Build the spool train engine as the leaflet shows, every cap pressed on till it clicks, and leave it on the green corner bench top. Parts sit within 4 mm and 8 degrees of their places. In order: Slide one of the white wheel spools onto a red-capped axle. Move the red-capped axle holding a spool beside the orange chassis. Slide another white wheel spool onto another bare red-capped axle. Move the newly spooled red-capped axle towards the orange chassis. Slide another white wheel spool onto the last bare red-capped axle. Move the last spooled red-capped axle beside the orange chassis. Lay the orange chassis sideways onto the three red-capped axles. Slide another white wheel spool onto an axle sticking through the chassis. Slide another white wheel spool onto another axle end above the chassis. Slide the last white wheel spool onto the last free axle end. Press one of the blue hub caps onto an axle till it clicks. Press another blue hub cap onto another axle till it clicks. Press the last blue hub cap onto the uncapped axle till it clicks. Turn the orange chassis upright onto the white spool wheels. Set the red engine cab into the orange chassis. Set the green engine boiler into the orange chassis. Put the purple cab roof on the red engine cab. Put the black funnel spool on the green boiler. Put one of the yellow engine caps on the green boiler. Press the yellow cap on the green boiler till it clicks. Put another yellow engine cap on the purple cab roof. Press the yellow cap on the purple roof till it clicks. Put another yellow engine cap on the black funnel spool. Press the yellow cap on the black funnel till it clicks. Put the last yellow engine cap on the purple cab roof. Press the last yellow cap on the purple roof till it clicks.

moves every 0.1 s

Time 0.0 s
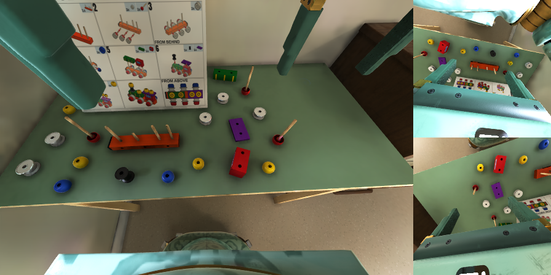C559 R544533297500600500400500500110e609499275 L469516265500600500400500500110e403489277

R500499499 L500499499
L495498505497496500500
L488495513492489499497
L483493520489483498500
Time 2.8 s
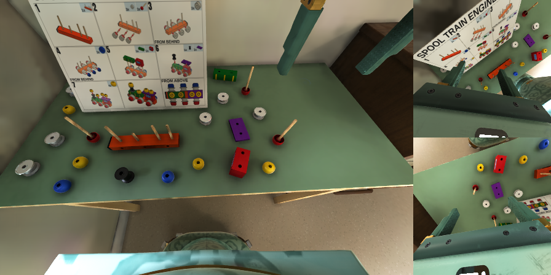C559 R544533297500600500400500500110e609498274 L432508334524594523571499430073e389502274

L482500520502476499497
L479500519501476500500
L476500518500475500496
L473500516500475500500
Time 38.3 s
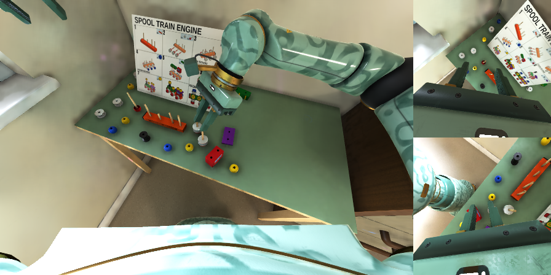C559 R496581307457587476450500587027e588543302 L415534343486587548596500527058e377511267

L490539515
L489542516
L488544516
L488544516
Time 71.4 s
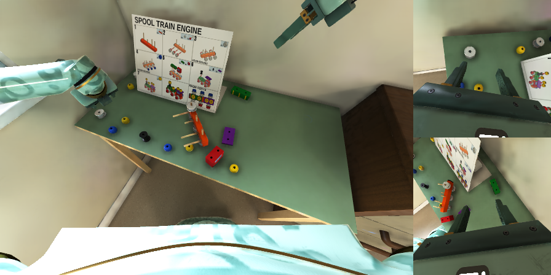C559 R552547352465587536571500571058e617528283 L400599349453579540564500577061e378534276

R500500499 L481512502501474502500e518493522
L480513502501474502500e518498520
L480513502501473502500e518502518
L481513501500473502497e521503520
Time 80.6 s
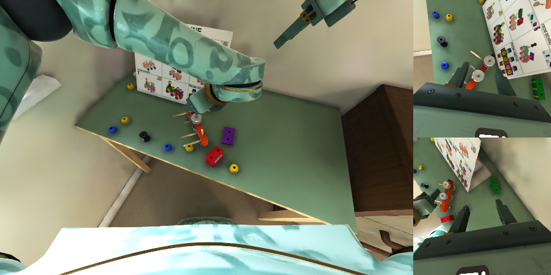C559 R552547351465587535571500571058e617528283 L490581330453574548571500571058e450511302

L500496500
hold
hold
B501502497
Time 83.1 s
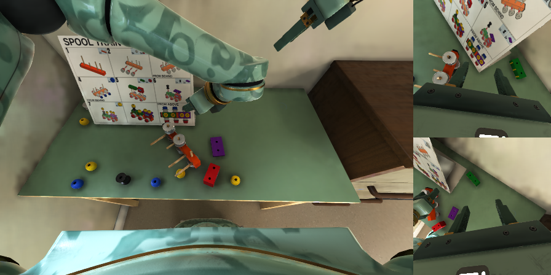C559 R552548349465587535571500571058e617527282 L490581328453575547571500571058e451508300

R500519500e503522504 L500519500e503512505
R500512497501500500500e504518504 L500512498501500500500e503508503
R500502497e502508502 L500503498e502501501
Re501502500
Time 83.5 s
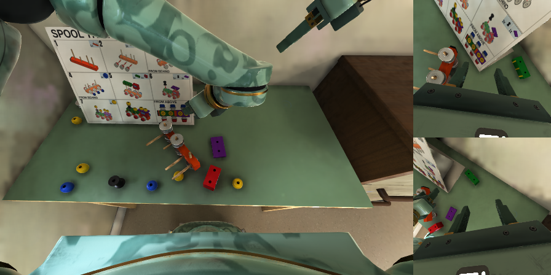C560 R552547346465587535571500571058e618529280 L490580325453574547571500571058e452506298

hold
hold
R500501500
L499497500
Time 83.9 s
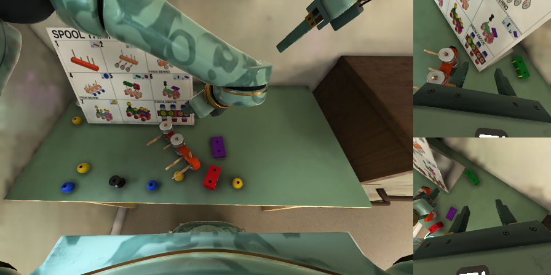C559 R552547346465587535571500571058e618529280 L490580325453574547571500571058e452506298

L491484498500503500500
L481473497499506499500
L466475497499508499500
L454483497499508499500
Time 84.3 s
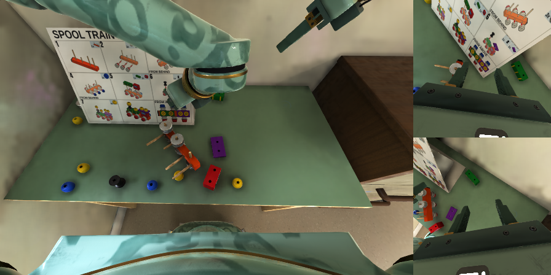C559 R552547346465587535571500571058e618529280 L479571324458575551577500564058e440499296

L448491497498508499500
L446496496498508499500
L445498496498508499500
L446497496499508500500
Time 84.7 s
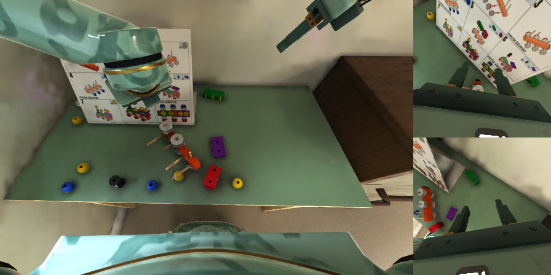C559 R552547346465587535571500571058e618529280 L456569323467578553585500553058e411497289

L446498495499508500500
L446498496498509500500
L446497500498508500500
L447497503498508499497
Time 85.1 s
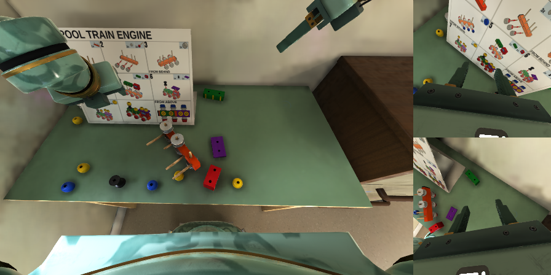C559 R552547346465587535570500571058e619529280 L432568322475580555591500541058e384502271

L447498507498508499500e452540449
L447498511498508500500e462546454
L448498516498508500500e474543462
L450498520498508500500e484532470
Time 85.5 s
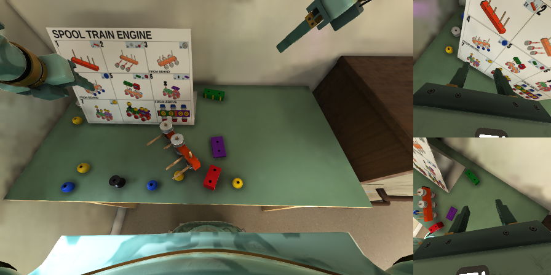C559 R552547346465587535571500571058e618529280 L410567328484582555596500529055e367521250

L450497522498509500500
L451497523498509500500
L452497524499508500500
L452498524499508500500
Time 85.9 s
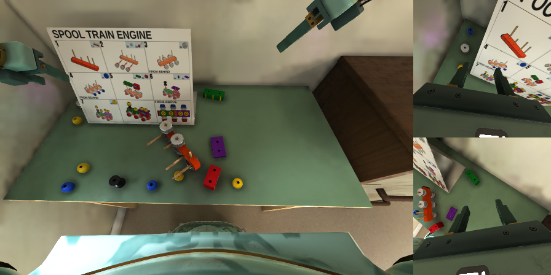C559 R552547346465587535571500571058e618529280 L388567339491583554599500516055e364527243

L453502523498509501500
L455509522498509501500
L463523519499509500500
L473537515499509500500
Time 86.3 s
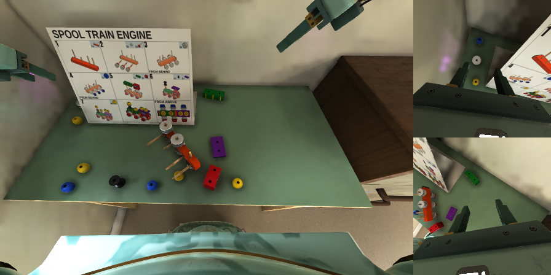C559 R552547346465587535571500571058e618529280 L370574348499585553600500503055e364528246

L485545509498508501500e502502511
L495547504498507501500
L500538501499506500500
L501527500500505500500
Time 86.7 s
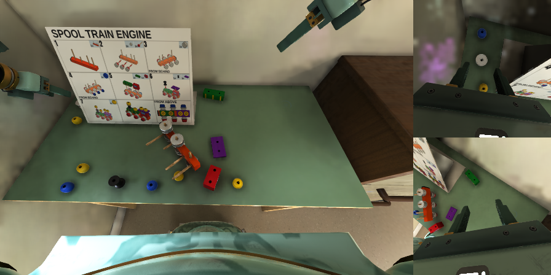C559 R552546346465587535571500571058e618529280 L367592349504586550600500492055e365529250

L502513499
L501504499
hold
hold
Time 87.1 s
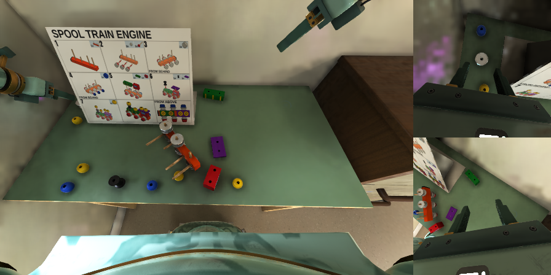C559 R552546346465587535571500571058e618529280 L367594349504586551600501491055e366530251

L501510507
L502521514
L502527517
L501526516
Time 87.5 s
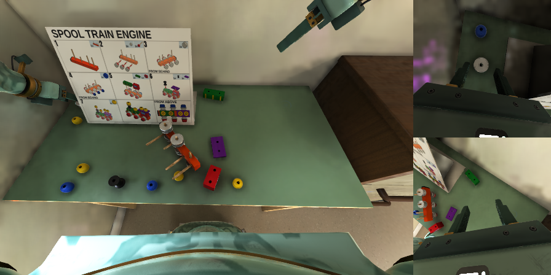C559 R552546346465587535571500571058e618529280 L368604355504586550600500491055e368532257

L500522512500500500500
L500517508
L501510505
L501505502
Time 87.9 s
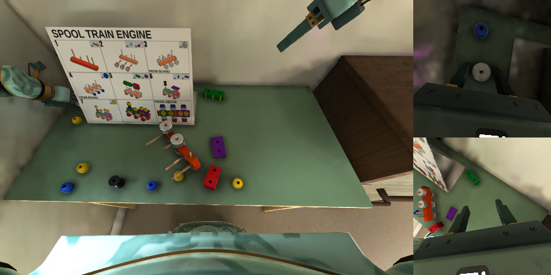C559 R552546346465587535571500571058e618529280 L368610358504586550600500491055e371535264

hold
hold
L500499499500500500460
L500499499500500500460
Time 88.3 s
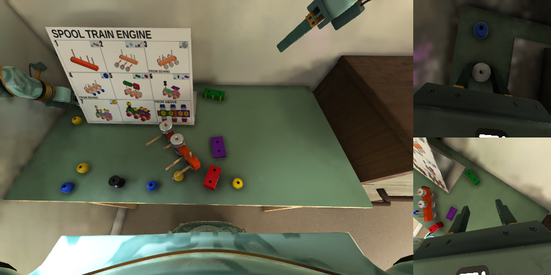C559 R552546346465587535571500571058e618529280 L368611358504586550600500491037e371535264

L500499500500500500460
hold
hold
hold
L500484492
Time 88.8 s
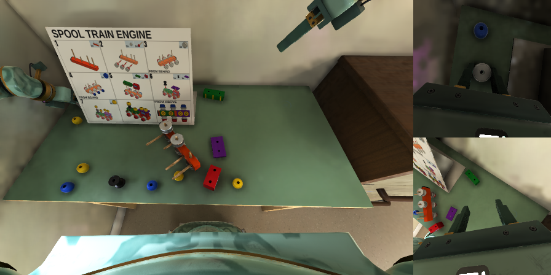C559 R552546346465587535571500571058e618529280 L368611358504586550600500491037e371535264

L499468483
L499460474
L501459469500502500500
L512466466500510500500
